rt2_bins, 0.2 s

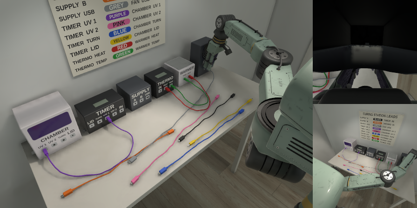R 779 -472 76, 21 0 -98, 2 -100 0, 26. Base. Camera 156 394 647, 61 -48 -63, -63 -77 -3

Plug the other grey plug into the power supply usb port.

0 116 161 136 128 128 149 200 128 128 128
